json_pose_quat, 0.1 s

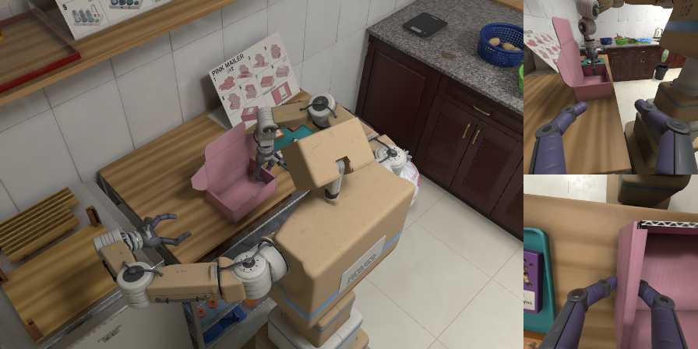R 479 -197 28, 0 1 -100, -3 100 1, 3, tips 0 4 144, 0 24 145. L 421 245 167, -10 -95 -31, -99 10 0, 70, tips 0 44 146, 0 -43 147. Base. Camera -455 704 1484, 48 -46 -75, -69 -73 0
{"right": {"position": [0.479, -0.197, 0.028], "rotation": [0.002, 0.016, -1.000, -0.005], "gripper": 0.003, "thumb": [0.000, 0.004, 0.144], "index": [0.000, 0.024, 0.145]}, "left": {"position": [0.421, 0.245, 0.167], "rotation": [0.438, 0.541, -0.600, 0.394], "gripper": 0.070, "thumb": [0.000, 0.044, 0.146], "index": [0.000, -0.043, 0.147]}, "base": [0.000, 0.000, 0.000]}

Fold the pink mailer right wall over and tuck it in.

{"right": {"thumb": [0.000, 0.002, 0.144], "index": [0.000, 0.025, 0.146]}, "left": {"position": [0.421, 0.245, 0.166], "thumb": [0.000, 0.043, 0.147]}}
